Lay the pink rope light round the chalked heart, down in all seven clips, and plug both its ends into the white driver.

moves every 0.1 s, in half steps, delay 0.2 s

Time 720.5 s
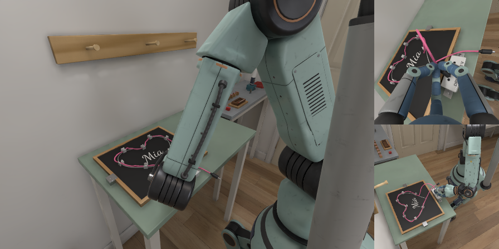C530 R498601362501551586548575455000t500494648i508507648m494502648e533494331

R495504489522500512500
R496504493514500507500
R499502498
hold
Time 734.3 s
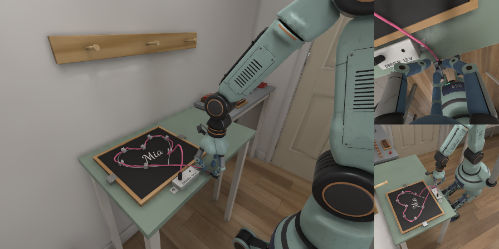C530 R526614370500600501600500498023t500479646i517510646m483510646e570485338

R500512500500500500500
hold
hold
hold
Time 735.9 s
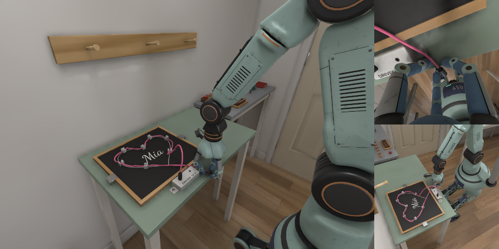C530 R526618371500600500600500497026t500479647i518511647m482511647e567487340

R503500498514502525500t500505500i496498500m504498500
R501502497513502523500t500505500i496498500m505497500
R502504499509500513500t500505500i496498500m504497500
Rt500505500i496498500m505497500
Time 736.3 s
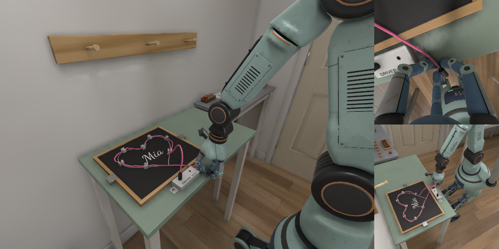C530 R526618371486599508599514497018t500484647i515509647m485509647e572485337

Rt500505500i496498500m505497500
Rt500505500m505497500
Rt500506499i496498500m501500499
Rt500506500i495498500
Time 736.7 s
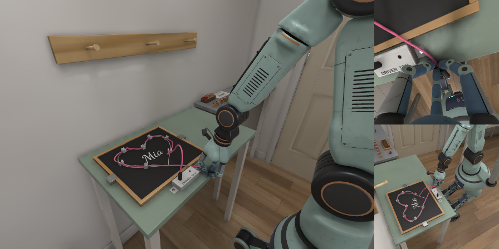C530 R526618371483598511598518498010t500489647i512507647m488506648e573484336

Rt500506500
Rt500507499i495497499
Rt500508498i494496499
Rt500503498
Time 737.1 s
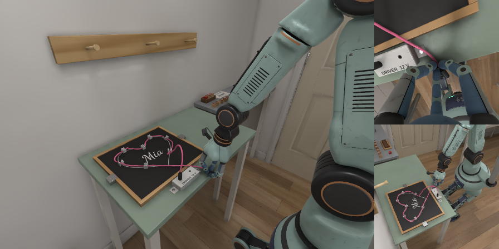C530 R526618372483598511598518498007t500493649i511507648m488507647e573484336

Rt500506497i496497498m504498498
Rt500510495i491494495m509495496
Rt500511495i489493494m510495496
Rt500511495i489492494m509496496
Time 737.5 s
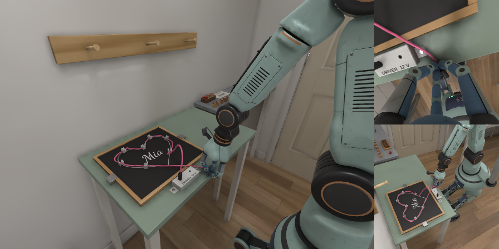C530 R526618372483598511598518498004t500494648i511507648m489506646e573484336

Rt500511494i488492493m508496495
Rt500512493i487491492m509495494
Rt500513493i486490492m510494494
Rt500514492i485490491m510494494
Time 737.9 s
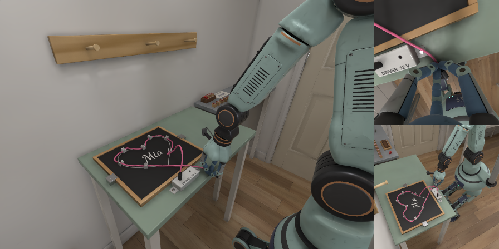C530 R526618372483598511598518498001t500496648i510507647m493504645e573484336

Ri484489490m511494493
R498504497t500515491i483489489m511493493
R498500497t500516490i482488488m512493492
R499496498t500517490i481487487m513492491
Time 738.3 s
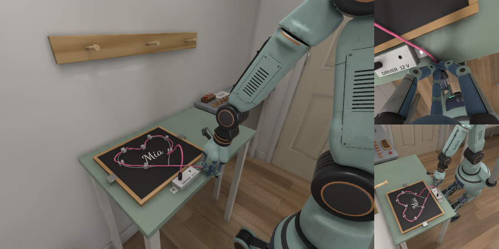C530 R526618372483598511598518498000t500496648i510507647m494504644e573484336

R497484499t500518489i480487486m514491490
R496468501i479486486m515491490
R496470501
hold
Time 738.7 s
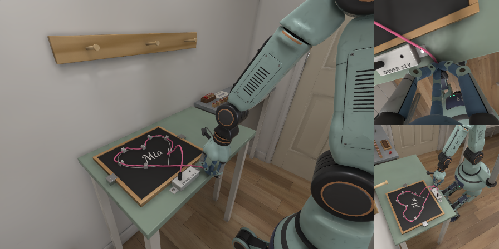C530 R525614371483598511598517498000t500496647i509507647m494504644e576483334

R498498501
hold
hold
R480476499497490499500
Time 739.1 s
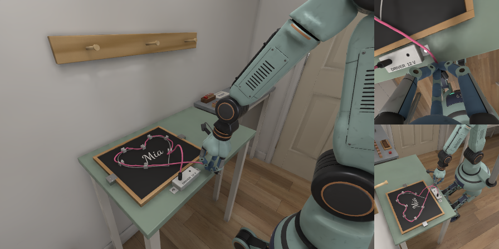C530 R525613371483598511598517498000t500496647i509507647m494504644e577483333

R458456498492476498500
R453464495486460497500
R462486489480448499500t500521486i476484481m518489486
R466494489476442506500t500521487i477485483m518489487
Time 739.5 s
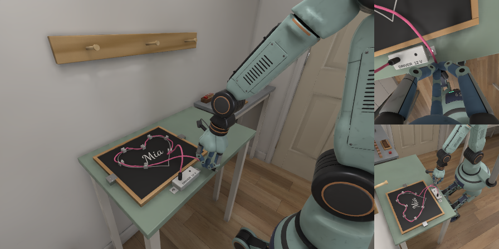C530 R518606370483599503598516513000t500496647i509507647m494504644e577483333

R473494489475442514500t500518489i480487486m515491490
R479492490478446521500
R482492490478448529500
R486488493481452536500
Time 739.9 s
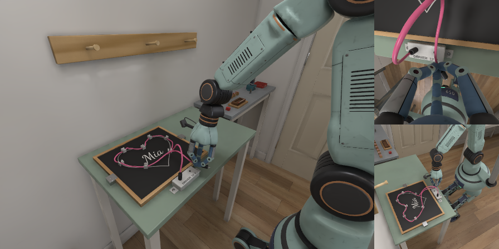C530 R513605367481596481585526546000t500497647i507507647m494504644e571485339

R490488495482456543500t500521486i478485482m519489486
R493486497485460550500t500524484i474483478m522487483
R494486499488464555500t500527481i471481474m525485479
R499490498493472559500t500529478i468479470m528483475
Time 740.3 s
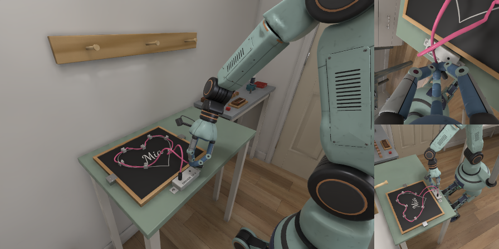C530 R509602365465585459554553565000t500497647i507507647m494504644e568488345

R500494500496478560500t500531476i466478466m531482471
R491506504495484551500t500532475i466478465m531482470
R482518505493488538500t500532474i466478464m532481469
R486516504495494522500t500528479i470480471m527484476
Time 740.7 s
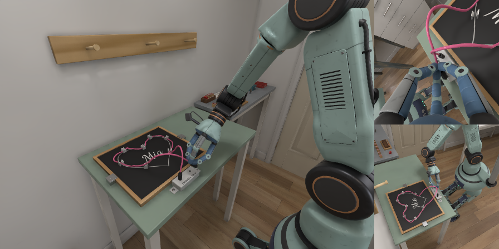C530 R508599365443563447513571570000t500497647i507506646m494504644e565492354

R496506501498498508500t500522485i476484480m521487484
Rt500517490i482487487m515491490
hold
hold
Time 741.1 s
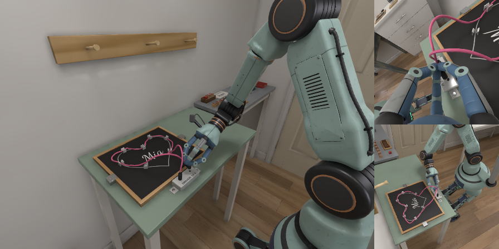C530 R506601365437553443500574568000t500497647i507506646m494504644e563495360

Ri482487486
Rt500518489
R501500502498490504500
R503500505494476506500
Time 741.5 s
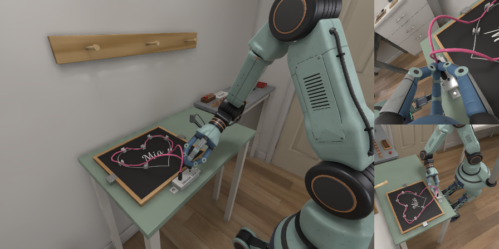C530 R506601365438553443500574568000t500497647i507506647m493504644e563495360

R503500508491468508500
R502500506492464510500
R503502505492464510500
R504502507492466510500
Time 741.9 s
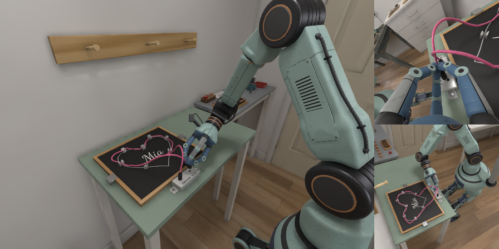C530 R507601366451546426479576561000t500497647i507506647m493504644e559501367

R503502508492466510500
R502500506492466510500
R502500503493476507500
hold
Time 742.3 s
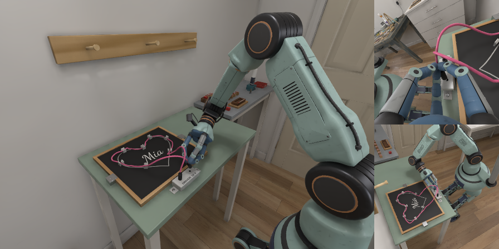C530 R508601367468539413460577549000t500497647i507506647m493504644e553509374

R500500500500498500500
hold
hold
hold
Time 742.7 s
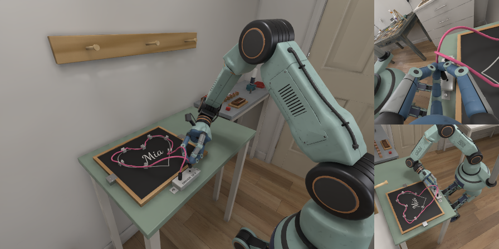C530 R508601367470538413459577548000t500497647i507506647m493504644e552511375

R500502500
R499506498
R497510499
R497508499
R499506498
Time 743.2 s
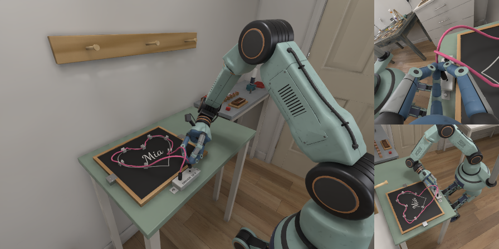C530 R508602367470538413459577548000t500497647i507506647m493504644e551511375

R500506500
R500508500
R500508500
R500508500
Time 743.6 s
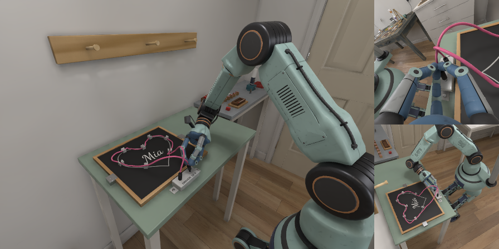C530 R508604367470538413459577548000t500497647i507506647m493504644e551512376

R500508500
R500498500t500521487i478486483m519490487
Rt500521486i478486482
Ri478485482
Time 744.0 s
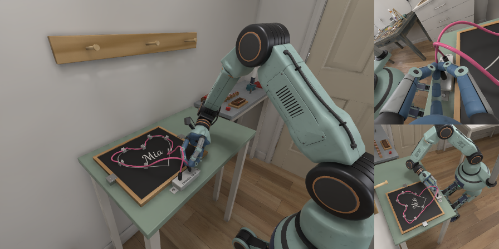C530 R507605367470538413459577548000t500496648i507506647m493503644e551513376

Rm519489486
hold
hold
R501502502t500517489i482487486m515492490
R503504505
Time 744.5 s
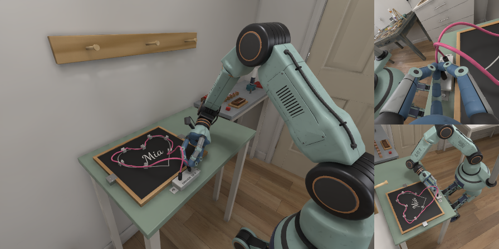C530 R507604367470538413459577548000t500497647i507506647m493504644e551512376

R504504509t500517490i483488487
R505506511t500521487i479486483m518490487
R505508511t500523485i476484480m521488484
R504512507t500526482i473483476m525487481
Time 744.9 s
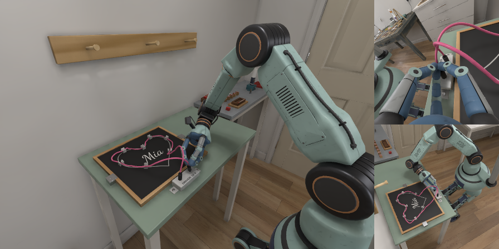C530 R508604369470538412458578548000t500496647i507505647m493503644e551513377

R502516503t500529479i470481472m527485477
R501520502t500532476i467480467m530485473
R501522502t500534474i466480465m531485471
R501522502t500533475i467481467m530486473
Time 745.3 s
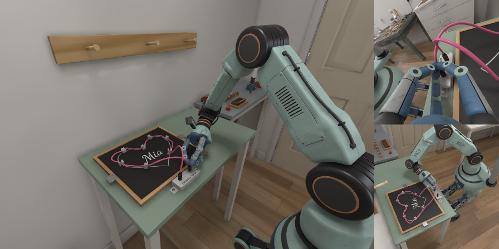C530 R508605369470537412458578547000t500495648i507504646m494501644e551514378

R500524500t500532477i468485472m528487476
R498500501500500500500t500533476i467486470m529488475
R498496504502500499500t500534475i466486469m529488474
R499502503
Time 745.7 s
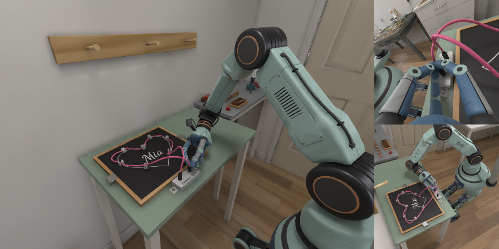C530 R509606369470536412458578547000t500495648i508500646m494500644e551515378

Rt500534475i465485468m530485473
Rt500534474i465484467m530485472
hold
hold
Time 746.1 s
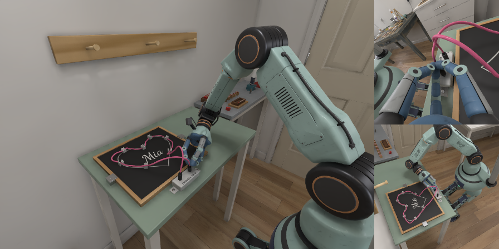C530 R509606369470537412458578547000t500495648i508500646m494501643e551514378

R499508503
R499514503502500499500
R500518500
R500522500t500531478i468487473m526488478
R499524503t500528482i472490479m522491483
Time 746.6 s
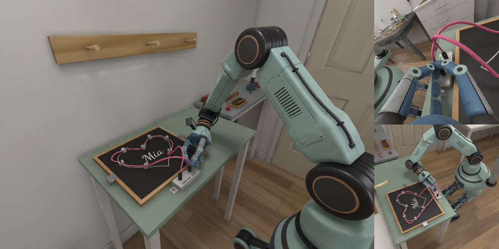C530 R509606369470537412458578547000t500494648i509499645m495500643e551515379

R499526503t500525485i476494484m518493488
R499528503t500521488i481498489m513497492
R497528502t500517491i485503493m509500496
R497524502t500513493i487509497m506500497
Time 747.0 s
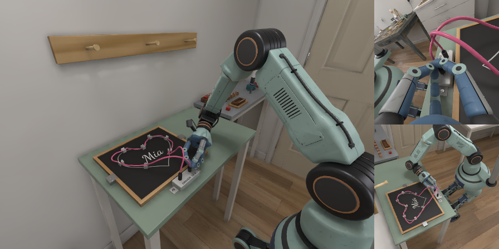C530 R509609369470537412458578547003t500494648i512489643m494501644e550517380

R497520499
Rt500513493i486506496m507499496
Rt500515492i485506495m507499496
Rt500514491i484505494m508498495
